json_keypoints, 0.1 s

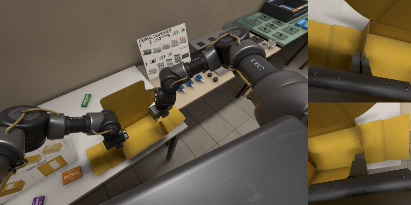R 475 -206 114, 16 8 -98, 19 -98 -5, 0. L 458 36 41, 31 5 -95, 17 -99 0, 3. Base. Camera 117 -29 801, 53 -23 -81, -40 -92 0
{"right": {"points": [456.4, -216.0, 232.0, 473.4, -196.4, 114.4, 477.1, -216.0, 113.4]}, "left": {"points": [420.9, 29.9, 155.0, 460.1, 24.8, 41.1, 456.3, 47.2, 41.1]}, "base": [0.0, 0.0, 0.000]}

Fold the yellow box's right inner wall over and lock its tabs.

{"right": {"points": [475.2, -277.6, 229.5, 487.2, -253.6, 112.1, 491.0, -273.2, 110.2]}, "left": {"points": [421.0, 29.6, 152.9, 459.8, 23.2, 38.8, 455.7, 47.6, 38.7]}}
